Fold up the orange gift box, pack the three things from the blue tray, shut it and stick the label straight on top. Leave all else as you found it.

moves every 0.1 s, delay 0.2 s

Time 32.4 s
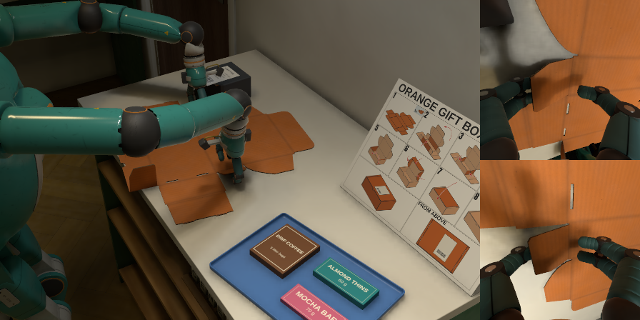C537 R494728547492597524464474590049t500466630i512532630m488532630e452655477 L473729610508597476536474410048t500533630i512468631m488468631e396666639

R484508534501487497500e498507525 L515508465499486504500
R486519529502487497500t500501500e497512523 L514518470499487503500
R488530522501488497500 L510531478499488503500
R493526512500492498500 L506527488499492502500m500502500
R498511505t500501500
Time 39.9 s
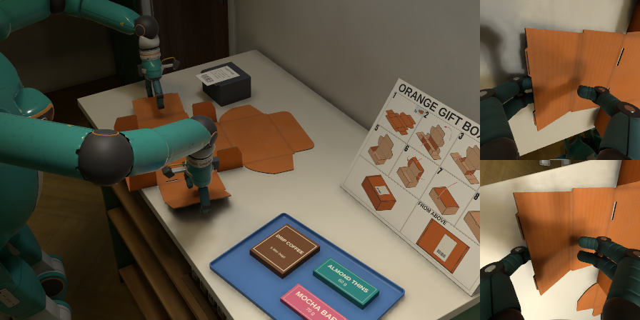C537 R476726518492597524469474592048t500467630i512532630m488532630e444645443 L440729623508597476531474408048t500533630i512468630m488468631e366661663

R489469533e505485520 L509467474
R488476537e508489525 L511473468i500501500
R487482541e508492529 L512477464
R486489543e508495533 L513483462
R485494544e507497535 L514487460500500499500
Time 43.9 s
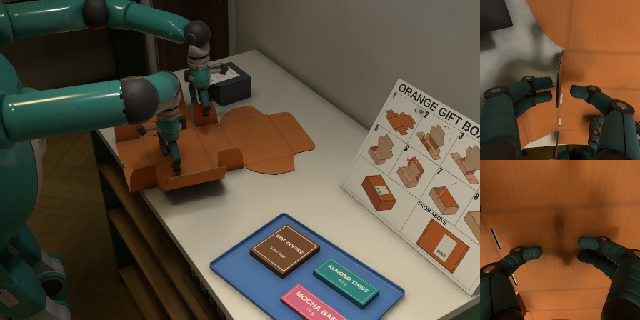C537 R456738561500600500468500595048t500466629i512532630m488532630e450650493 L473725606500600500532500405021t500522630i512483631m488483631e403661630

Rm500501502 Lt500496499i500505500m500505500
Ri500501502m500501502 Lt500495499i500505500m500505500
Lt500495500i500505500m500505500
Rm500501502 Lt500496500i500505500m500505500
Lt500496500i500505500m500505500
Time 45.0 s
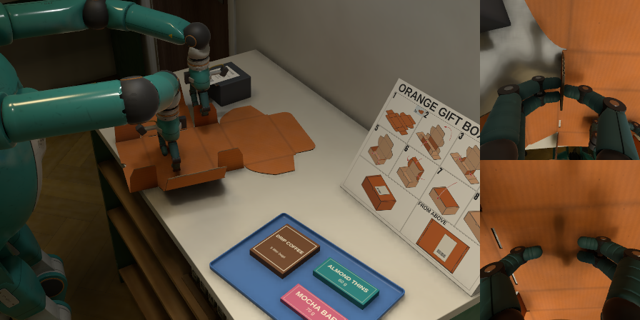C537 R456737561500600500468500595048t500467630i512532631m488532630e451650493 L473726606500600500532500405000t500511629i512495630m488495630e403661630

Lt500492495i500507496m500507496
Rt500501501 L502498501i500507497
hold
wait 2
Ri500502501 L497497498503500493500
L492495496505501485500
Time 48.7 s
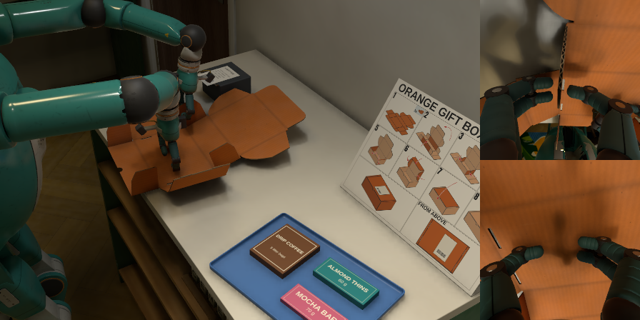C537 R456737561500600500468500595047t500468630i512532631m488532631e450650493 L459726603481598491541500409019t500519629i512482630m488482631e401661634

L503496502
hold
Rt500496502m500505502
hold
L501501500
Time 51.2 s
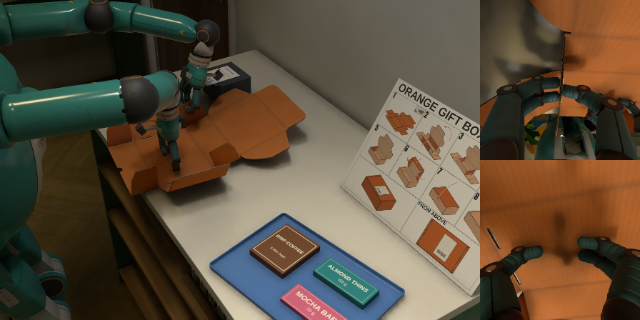C537 R456737561500600500468500595048t500467630i512531631m488533631e450650493 L462724604471595486541500409000t500510630i512493631m488493631e406661624

R501507498t500498502 L495499496505500488500m500506497
Ri500502501 L491499495507500483500t500493496i500506497m500506497
Ri500502500 L489499494508500480500
L488501493509500478500
Ri500502500m500499501 L487503492510500477500t500492496i500507497
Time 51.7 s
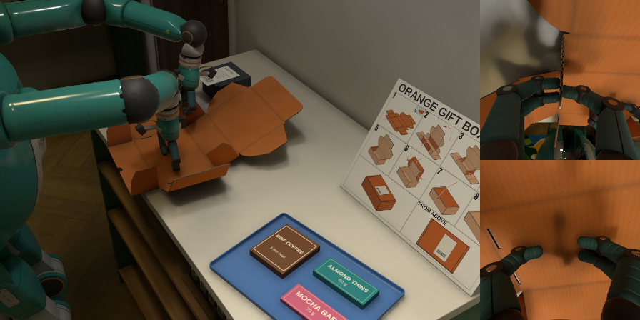C537 R456737561500600501468500595048t500467630i512531631m488533631e450650493 L460724603490599496541501409000t500509628i512493630m488494630e398658639

L485505491509500477500
L486507491508501480500
L487509492506501485500
L488511492504501490500
Rt500499502 L488513493
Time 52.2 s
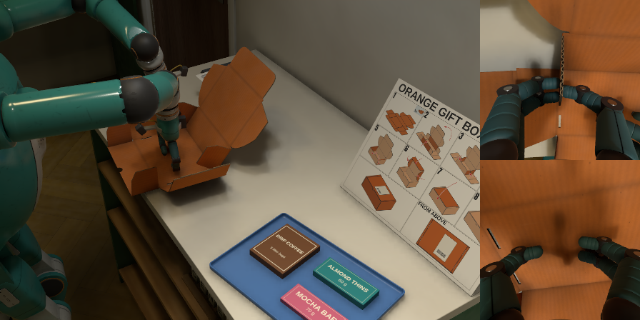C537 R456737561500600500468500595049t500467630i512533631m488533631e450650493 L454726600531594514541500409000t500509629i512493630m488493630e389657648

Rm500498502 L489514494
L491514495499500503500
L493513496
Ri500500501m500498501 L495511497499501503500
Ri500499500 L497508497
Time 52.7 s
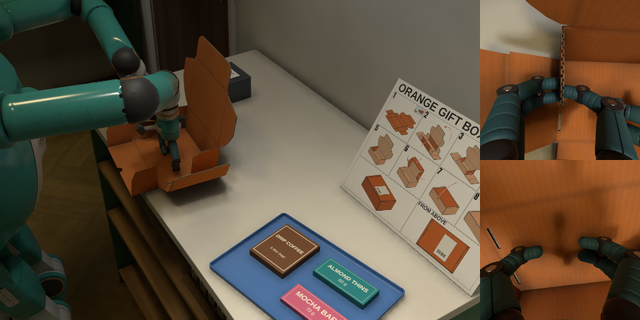C537 R456737561500600500468500595049t500467630i512533631m488533631e450650493 L449731598536592516542499409000t500509629i512493630m488494630e388660648

Rt500500502
hold
hold
R500492491500495499500t500504501i500494500m500493500e501489492 L500504500
R499478483501490498500t500504500m500494500 L500505501
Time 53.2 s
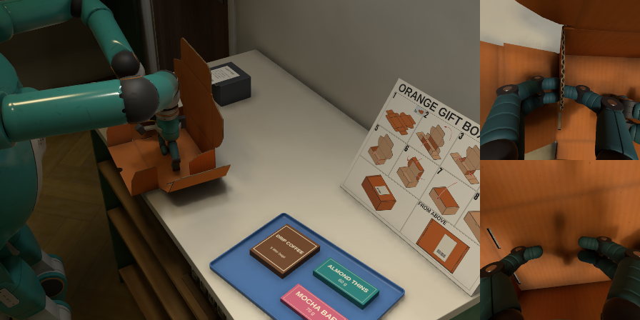C537 R456737561500600500468500595048t500467630i512532631m488533631e450650493 L448733597535592515542499409000t500509629i512493630m488494630e388661648

R502472474503492493500m500495500 L500504501
R504479464504497489500t500506499i500495500m500495500
R506484460506499488500i500495500m500495500
R506487462506500488500i500495500m500495500
R499492468506500486500t500502500i500495500m500495500
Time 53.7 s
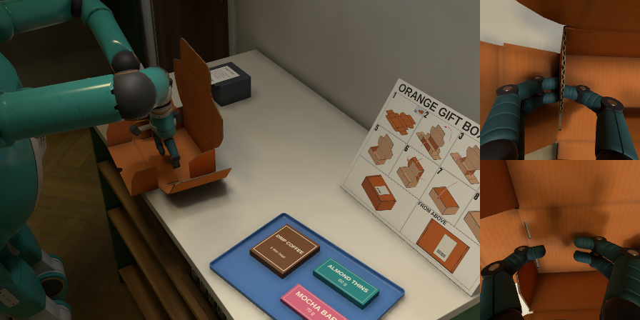C537 R457727548513599506459500591035t500473630i512525631m488525631e451638474 L448733598535592515541499409000t500508629i512493630m488493630e388661649

R490497475506500484500t500502500i500495500m500495500e495492475
R483501483507500484500t500503500i500495500m500495500e497500486
R480503489507500485500t500504500i500495500m500495500
R481503493505500490500t500504500i500495500m500495500
R483503494503500495500t500504500i500495500m500495500
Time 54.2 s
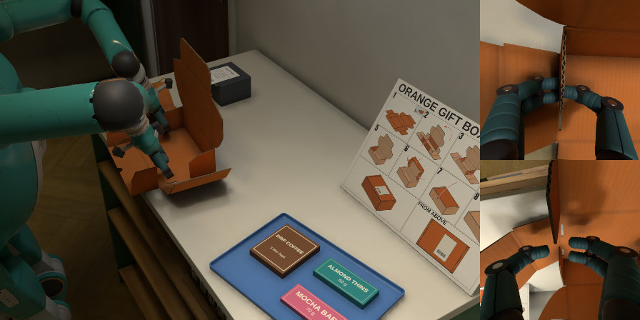C537 R454724534540590518459501591023t500478630i512518631m488518631e449636461 L448733598535592515541499409000t500508629i512493630m488493630e388661649

R485503495t500504500i500495500m500495500
R487503495t500504500i500495500m500495500
R493502497t500504500i500495500m500495500
Rt500505500i500495500m500495500
R500501500t500505500i500495500m500495500
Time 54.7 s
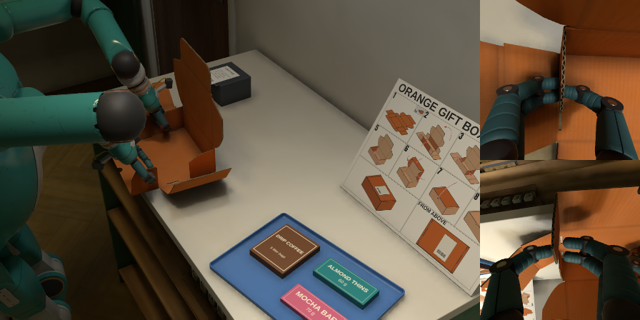C537 R446725531547586521459500591010t500484630i512511631m488511631e449639461 L448733598535592515541499409000t500508629i512493630m488493630e388661649

Rt500505499i500495500m500496500
Rt500505499 Lt500493496m500507496
Rt500502498i500499499m500498499
Rt500504496i500496497m500496497
Rt500507494i500494495m500493495
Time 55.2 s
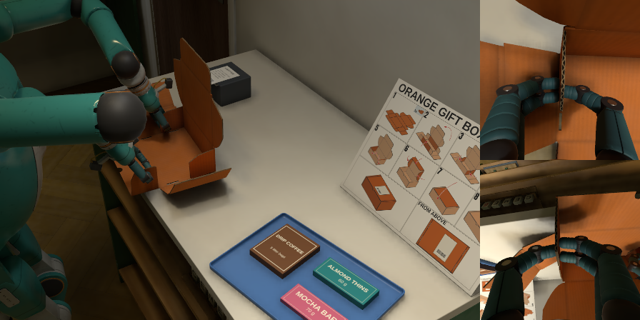C537 R445725531547586521459500591000t500489630i512506631m488506631e449639461 L448733598535592515541499409000t500509629i512493630m488494630e388661649

Rt500508494
R501500500499500501500t500508495i500493496m500493496
R506499502494500510500i500493497
R511496505490500520500t500508496 L501505501
R514496507489500524500
R515498509489501525500
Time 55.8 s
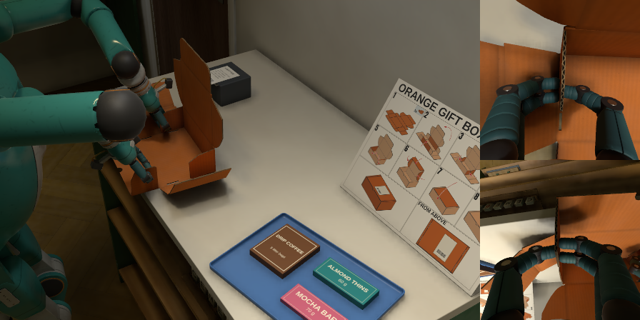C537 R447725531538591516459501591000t500490629i512505630m488505630e448634461 L448733598535592515541499409000t500509629i512493630m488494630e388661649

R516500509489501526500
R516502508489500525500
R515505508490500523500
R515508508491500519500
R514511508495500511500
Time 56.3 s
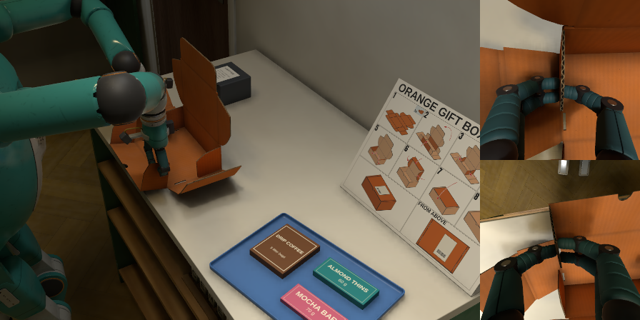C537 R453724535493600496459500591000t500488630i512503630m488506630e450637471 L449733598535592515541499409000t500509629i512493630m488494630e388661649

R514515506499501502500
R514518505501501497500e502508507
R512520505502500495500e501506505
R510521504503500494500
R507520503503501494500
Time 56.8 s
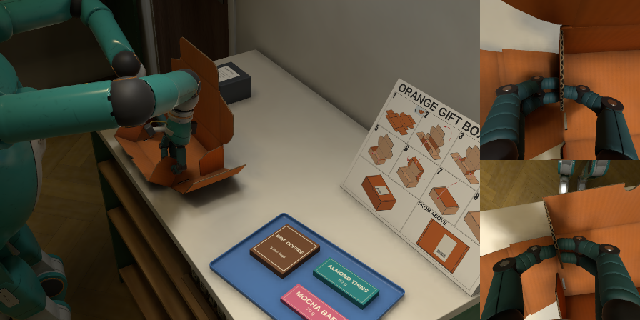C537 R460727539482598492458500591000t500488629i512503629m488506630e451642478 L449733598535592515542499409000t500509629i512492630m488494630e388661649

R504517501502501496500
R501513500501501498500
R499510499
Ri500496498m500490494
hold
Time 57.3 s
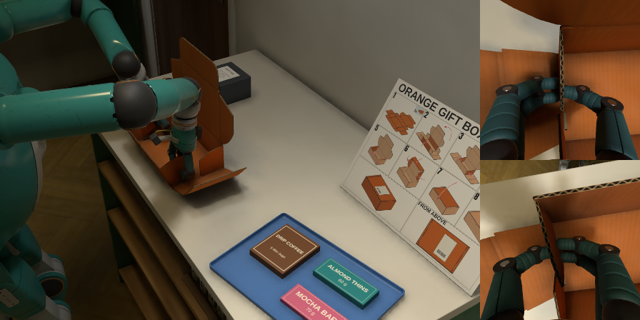C537 R465732540490599496458500591000t500488629i512503629m488507631e451644478 L449733598535592515542499409000t500509629i512492630m488494630e388661649

hold
R500508499499498501500t500512494i500494497m500488493 L500505499500498501500t500491495i500510495m500509495
R503510498498495502500 L500505499500495501500t500490494i500511494
R504512498498494503500 L501505499500495502500m500509494
R504512498498495503500m500489493 L501505499500495502500
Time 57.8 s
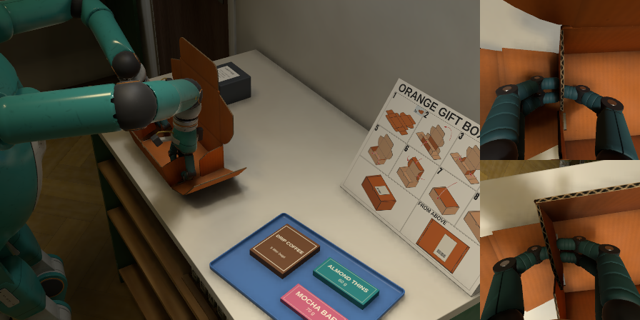C537 R465734540489599494455500589000t500488629i512503629m488505631e452645479 L449733598535592517545499411000t500508629i512493630m488494630e389661648

R503512499498497502500 L501505499500496501500
R502511499499498502500
Ri500491496
R501507498
hold
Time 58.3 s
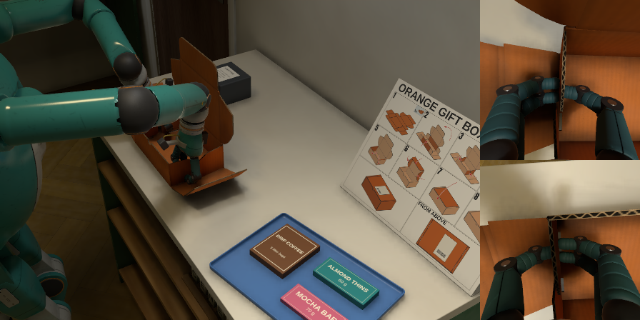C537 R466736540484598492450499587000t500489628i512504629m488504631e452648481 L449733598534592518550499413000t500508629i512493630m488493630e390662647

hold
L501504500503500497500
L501503500506500491500e502502498
L500502500506500488500
L500502500506501488500
L501503500507501487500
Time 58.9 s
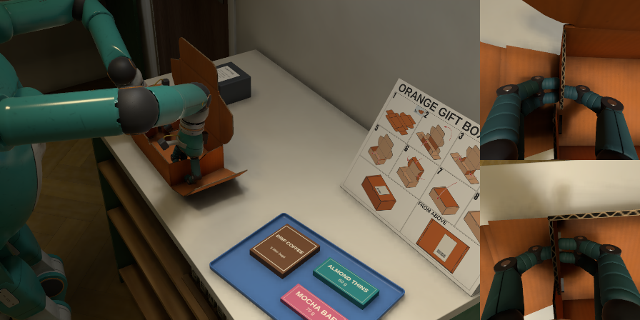C537 R467736540484598492450499587000t500489628i512504629m488504631e452648481 L449733598544586524550499413000t500508629i512493630m488493630e390662647

Rt500510496m500489492 L501503500507500487500
L501503499507500489500
L501504499506500491500
L500504500503500494500
hold
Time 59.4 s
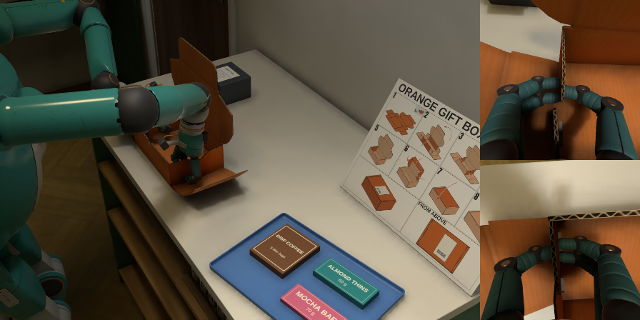C537 R467736540484598492450499587000t500489628i512504629m488504631e452648481 L450733598561572534549498413000t500508629i512493631m488493629e391667645

L500504500501500500500
Li500511492m500509496
Rt500507497i500493497m500492494
Rt500503499i500497499m500497498 L501504500501501498500
R501506498t500499500i500501500m500501500
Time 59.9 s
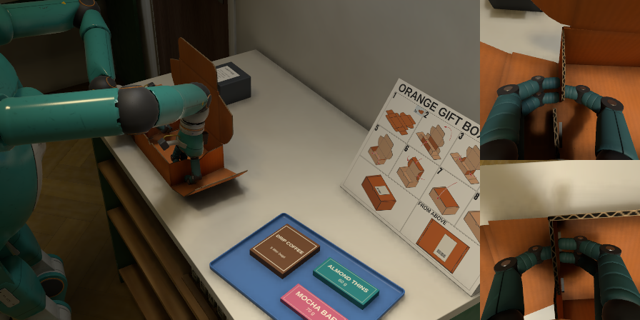C537 R467736540484598492450499587000t500489628i512504629m488504630e452648481 L450733598562571534550498413000t500509629i512493631m488493629e391668645

R501505498t500498500i500502500m500502500 L500504500502501498500
R501504499t500496500i500504500m500503500
R500501499t500495500i500504500m500504500
R499499499t500491502i500510501m500512500
R499496499t500491502 Li500511491m500508497
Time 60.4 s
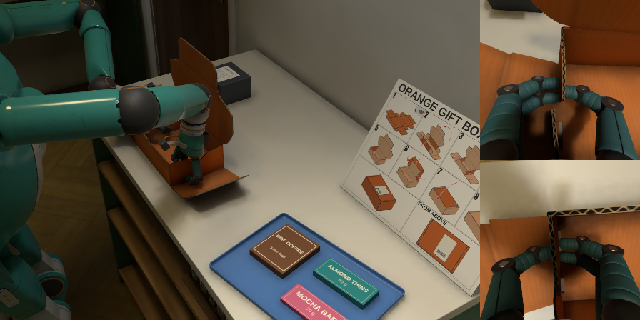C537 R467737540485598492450499587005t500486628i512508629m488508631e452649481 L450733598563570533549497413000t500509629i512493631m488493629e391668645

R500492499500500499500t500492502m500507500
R500477499503500496500t500498500m500502500e499481489
R501462499507500493500t500504499e497470478
R503455497509500493500e494468471
R506457493510500495500t500504500
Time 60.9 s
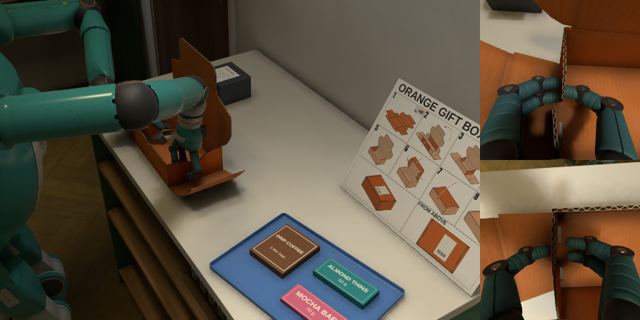C537 R467726540491600497450498587022t500478630i512516630m488517631e451640475 L450733598563570533548497412000t500509629i512494630m488493629e391668645

R517465483511500499500
R529476472511500504500
R535481466511500507500
R536482465512500508500
R534487466513500508500e495511476
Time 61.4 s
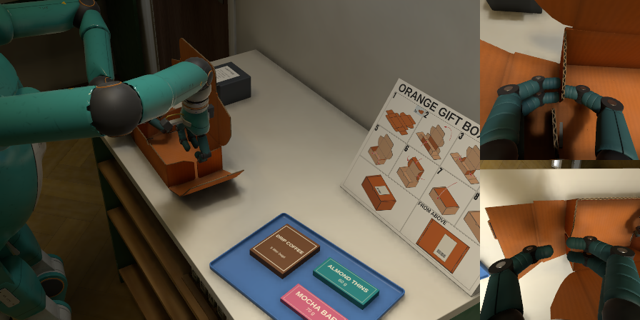C537 R478708529490598517450480585018t500482629i512516630m488517631e447636456 L450733598563570533548498412000t500509629i512494630m488493630e391668645

R532497465514500509500e496515481
R528512463516500510500e498526484
R524527464517500510500e500535490
R515537476515500508500e502537498
R506543491511500506500e503536505
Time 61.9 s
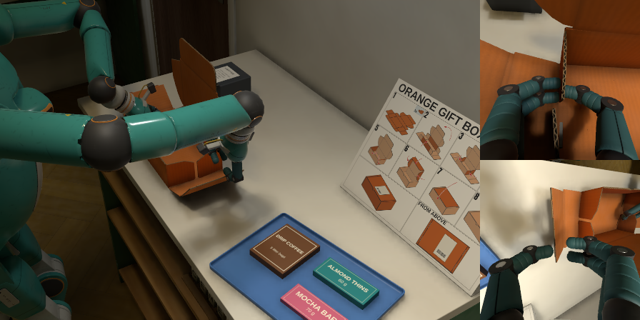C537 R494710510474586544457449574018t500482630i512516630m488517631e446648446 L450733598563570533548498412000t500509629i512494630m488493630e391668645

R500546500508500505500e503535509
R496544506506500504500e502532510
R490525517505500502500e500517505
R485502527503501501500
R485480525501501501500
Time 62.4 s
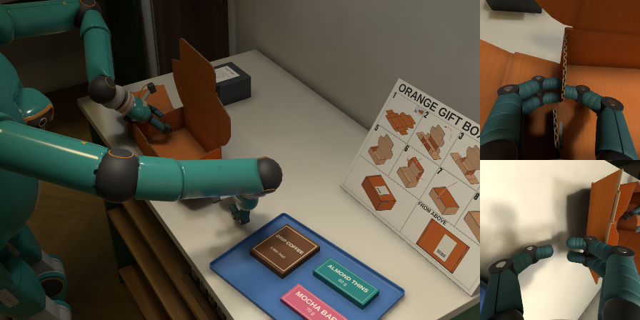C537 R493731511466575557462434564018t500482630i512516630m488517631e447664450 L450733597563570533548498412000t500509629i512494630m488493630e391668645

R488468520501500501500 Lm500507498
R489466520502500501500
R487473521502500502500
R491484515
hold
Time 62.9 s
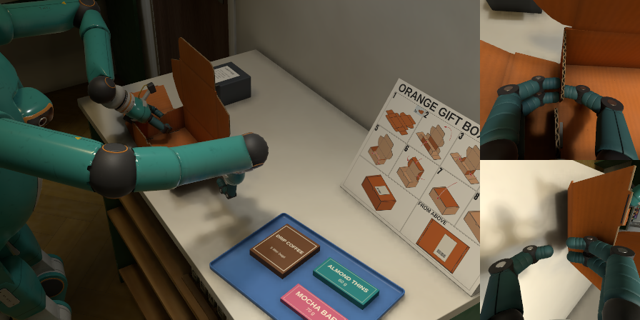C537 R485716524465572560464431563017t500482630i512516630m488517630e446657447 L450733598563570533548497412000t500509629i512494630m488494630e390668645

hold
hold
hold
R491497510501501500500t500495500i500505500m500505500e499494497
R482494519502502501500t500487500i500513500m500515500e498493495
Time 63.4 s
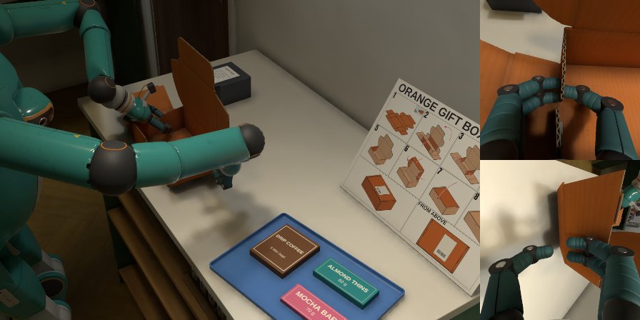C537 R485715525465572560464431562017t500482630i512516630m488517630e446656447 L450733598563570533548497412000t500509629i512494630m488494630e390668645

R479494524502502501500t500485501i500515501m500520500e499495497
R481498525502502501500m500519499e500498501
R483502525500501500500m500513499e503499506
R485504525497500499500i500502500e504497511
R487508523493500496500t500500499e506493516
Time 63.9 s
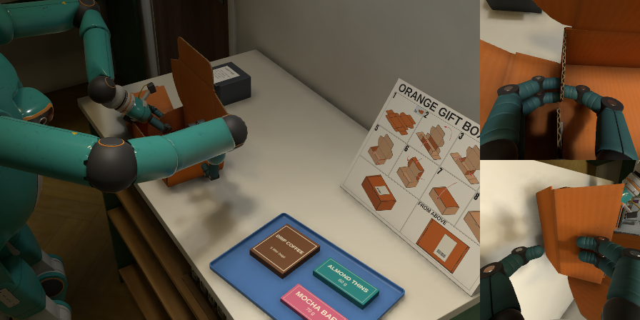C537 R475713537466570563467429562050t500467630i512531631m488537630e446654446 L450733598563570533548497412000t500509629i512494630m488494630e390668645

R490509520490500494500m500500501e506488518
R493513514489500494500i500501500m500497501e506488519
R496514508490500495500m500493501
R498509504494500496500i500502501m500493501
hold
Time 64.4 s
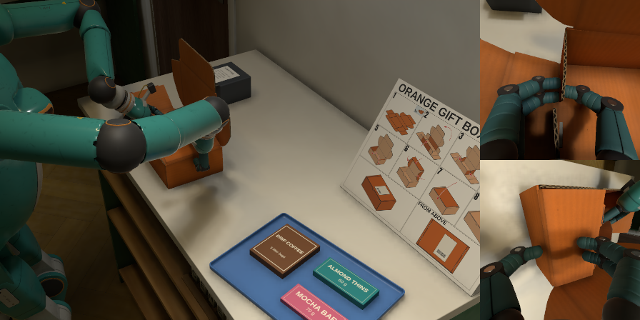C537 R470719546473582550461443573050t500467629i512531630m488537630e449649455 L450733597563570533548498412000t500509629i512494630m488494630e391668645

R500502500499500500500i500503501
R500501500i500502501
Ri500502501
R500502500499500499500t500504500i500495500m500494499
R499506501495500497500t500500501i500494500m500494500
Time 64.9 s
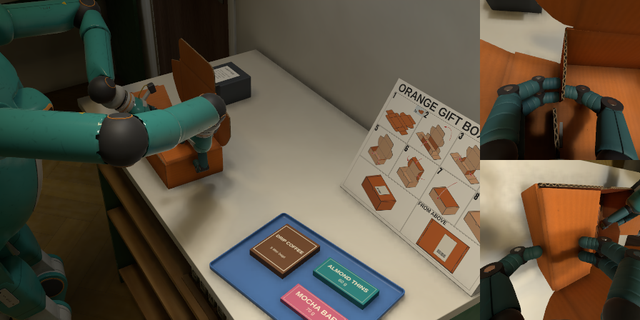C537 R470720546474584548460445574050t500466629i512533631m488533631e449648456 L450733598563570533548498412000t500509629i512494630m488494630e391668645

R499511502490500495500
R498513502486500493500i500499500m500499500
R499514501484500491500t500504499i500499499m500499499
R500514500486500486500t500504499
R501513500489501481500t500504498i500498499m500498499e499476521
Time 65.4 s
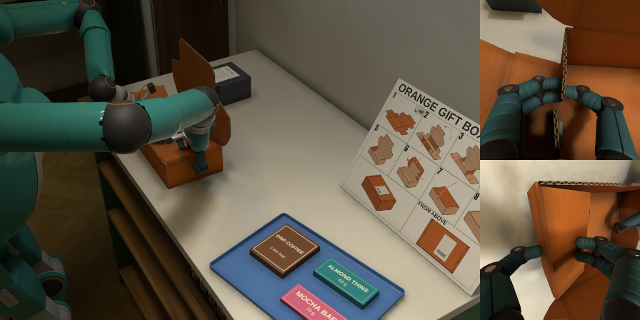C537 R470725546484594531456465583045t500467630i512529630m488529630e451643464 L450733597563570533548498412000t500509629i512494630m488494630e391668645

R501512500491502480500t500503499i500496500m500497500e497475522
R502511500493502480500
R502510500496502481500t500502500m500498500
R502510500498502483500t500503500m500498500
R503506500502502485500t500504500i500497500m500497500
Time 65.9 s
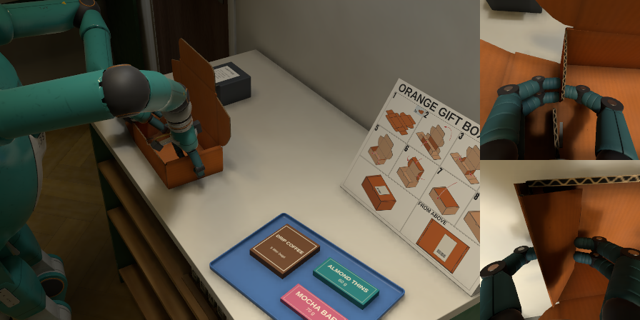C537 R472731546520597516451495587037t500471628i512526630m488526630e449633475 L450733598563570533548498412000t500509629i512494630m488494630e391668645

R503503499505501486500i500496500m500497500
R503501499507500487500t500504499i500495499m500497499
R503501500507500487500t500504499i500494499m500497500e502508491
R503500500507500487500t500504499i500494498m500496499
R503500500507500488500t500504499i500494498m500496499
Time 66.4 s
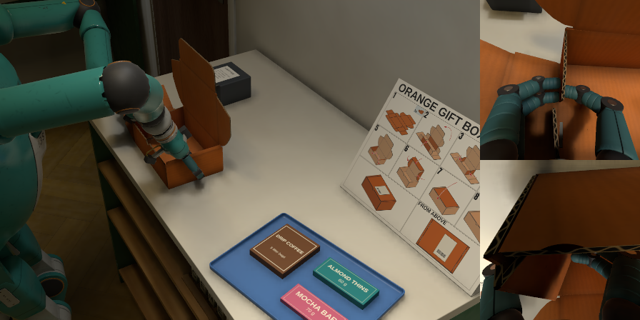C537 R474732546544586524452501588030t500476628i512524630m488522629e450634475 L450733598563570533548498412000t500509629i512494630m488494630e391668645

R502500500505500493500t500505499i500494498m500496499
R502499500502500497500t500506498i500493498m500496499
R502500499i500492498m500496500
Rt500506498i500491497m500496499
R502501499t500506499i500491497m500495499
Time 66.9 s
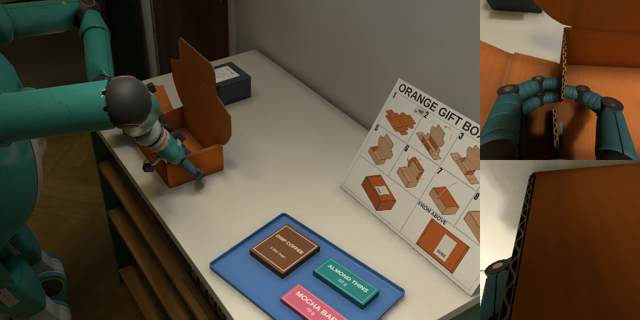C537 R474732546554579529453500588023t500479627i512521630m488517628e450638471 L450733598563570533548497413000t500509629i512494630m488494630e390668645

Rt500507498i500490496m500495498
R502500498t500508498i500490496m500494498
Ri500489496m500493498
Rt500508497i500489495m500492497
R501501498t500508497i500488495m500491496
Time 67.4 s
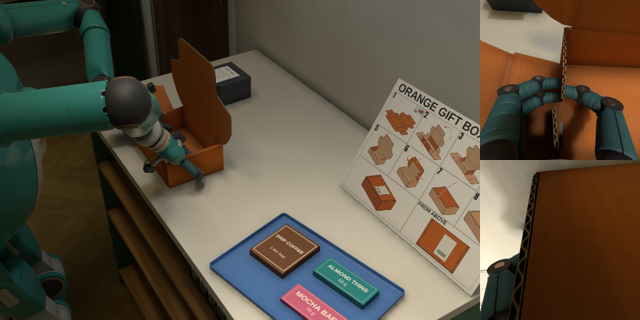C537 R475732545554579529452500588018t500482628i512519630m488516629e450638471 L450733598563570533548497413000t500509629i512494630m488494630e390668645

R502501498t500509497i500488495m500491496
R502500498t500509496i500488494m500490495
R502500498t500510496i500488494m500490495
Rt500510496i500487494m500489495
R501501499
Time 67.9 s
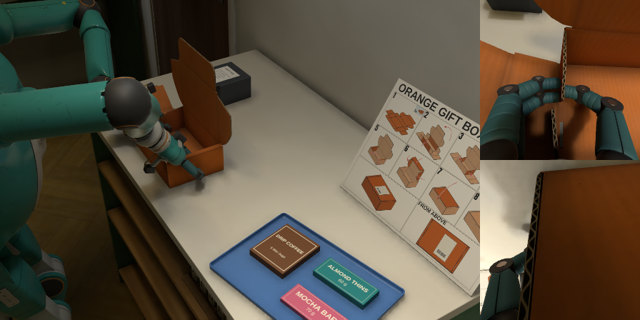C537 R475732544554579529452500588013t500485628i512516630m488514629e450638470 L450733598563570533548497413000t500509629i512494630m488494630e390668645

Rt500511495i500486493m500488494
R500501499t500512495i500486492m500487493
hold
hold
hold
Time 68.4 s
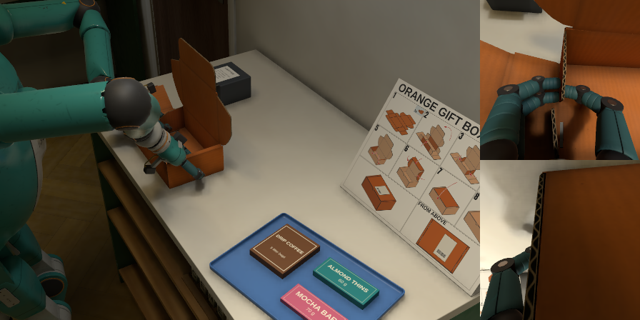C537 R475732544554579529453500588010t500486628i512514631m488513630e450639470 L450733598563570533548498412000t500509629i512494630m488494630e391668645

Ri500486492m500487492
R500502500t500513493i500484491m500485491
R500504500t500514492i500484490m500484490
R500507501t500515492i500484490m500484490
R500510501
R499511501t500515493m500485490 Lt500489492m500507498
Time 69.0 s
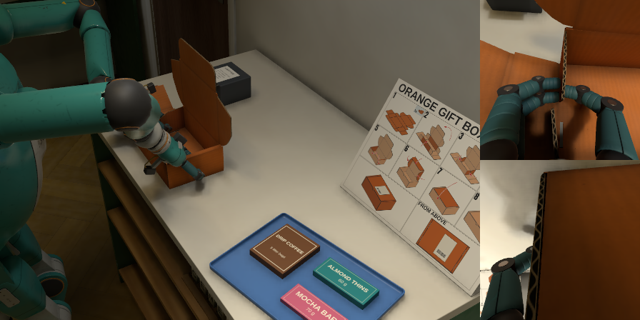C537 R475732544555579529453500588008t500487627i512512630m488511630e450639470 L450733598563570533548498412000t500509629i512494630m488494630e391668645

R499511501t500516490i500487492m500487492
hold
hold
R499513501t500509496i500493497m500493497
R499516501502499501500t500499500i500499500m500499500
R499518501t500498500i500501500m500501500e503512501
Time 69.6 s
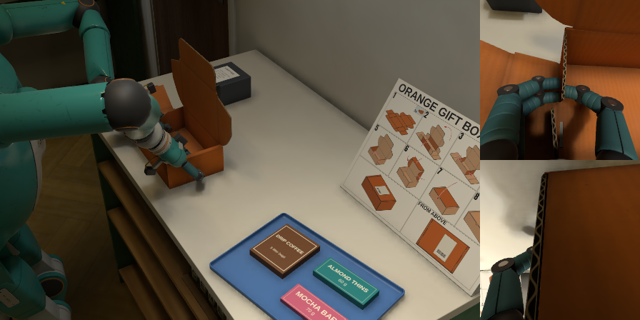C537 R476733544555579528453501588004t500488627i512509629m488509629e451639470 L450733598563570533548498413000t500509629i512494630m488494631e390668645

R499518501t500497500i500503500m500503500
R500517500t500497500i500505500m500505500
Rt500493502i500511501m500510501
Rt500488502i500513501m500513501
R502514499t500490502i500511501m500511501
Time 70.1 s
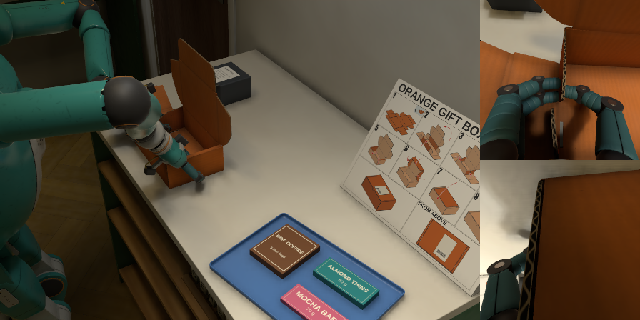C537 R475734544551581529452498588013t500482627i512512629m488512629e451638471 L449733598563570533548498413000t500509629i512494630m488494631e391668645

R502508499t500496501
R502502499m500503501
R503501499
Rt500501500
R501502499
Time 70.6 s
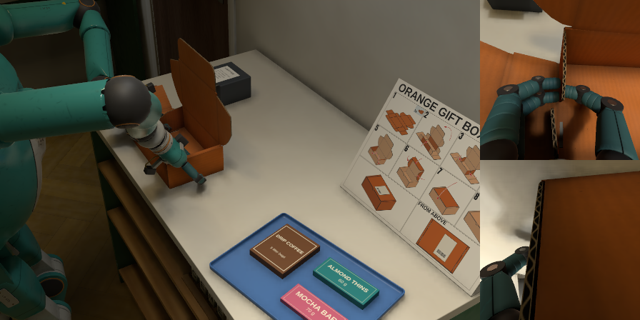C537 R475734544551581529452499588034t500473629i512524630m488525630e451638471 L449733598563570533548497413000t500509629i512494630m488494631e391668645

hold
hold
R501501501501499499500t500504500i500496500m500496500 L502504502503498499500t500492495i500508495m500505498
R502498503501498499500t500505500i500495500m500495500 L502504502504497500500t500497498i500503498m500502499
Ri500495500m500495500 L502503501t500501500i500499500m500499500
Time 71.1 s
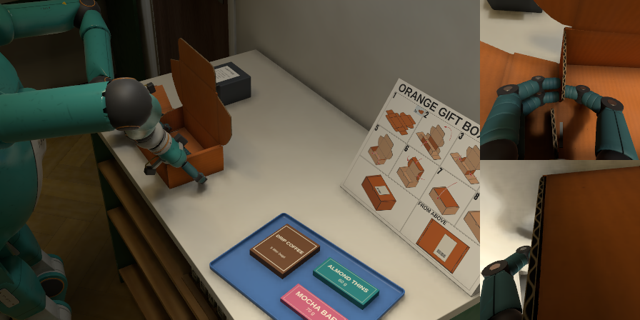C537 R475733544553579529452499588034t500474629i512525630m488525631e451639470 L449733598563570533549498413000t500509629i512494630m488494631e391668645

Rt500503500i500501500m500495500 L501502502t500502500i500498500m500498500
Rt500502500m500495500 L501501502502499499500t500503500i500497500m500496501
R500501500t500502500m500495500 L500497501501499501500t500504500i500496500m500496500
Rt500503500m500500499 L498486500498501506500t500508500i500492500m500491500e499483503
Rt500499500i500499500m500499500 L496475499493502511500t500506500
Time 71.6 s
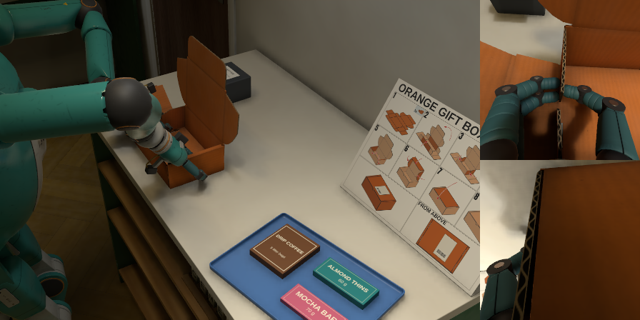C537 R476732545554579531451499587024t500480629i512523631m488518631e451638470 L450732598562569537551500414004t500512630i512491630m488491631e392668644

Rt500506496i500493497m500493497 L492468497488502518500i500495500m500495500
Rt500513492i500487494m500486493 L487468498484502523500
R500503500t500519488i500484492m500483490 L483470507482503521500
R500504500t500515491i500489495m500486492 L479476518480504517500
R499504501t500513493i500491497m500485493 L474482531479504512500
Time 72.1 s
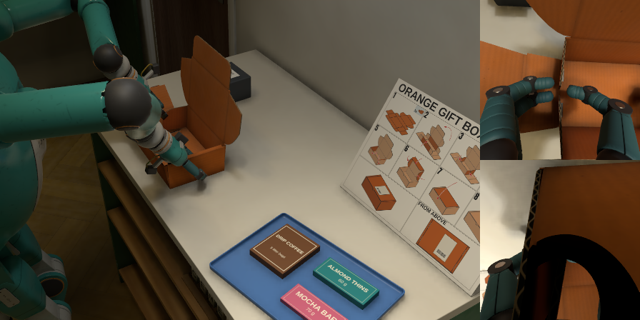C537 R476732545554579531451499587012t500485627i512516627m488513629e450639470 L444717596541590518548496412018t500518630i512484630m488483631e384651652

R499504501t500512495i500492498 L471487540479503509500
Rt500510497i500493499m500486495 L469490543480503507500
Rt500510496i500493498m500486494 L470494543480503505500
Rt500512494i500491497m500485492 L474508540480503500500
Rt500514492i500490495m500483490 L477523538480502494500
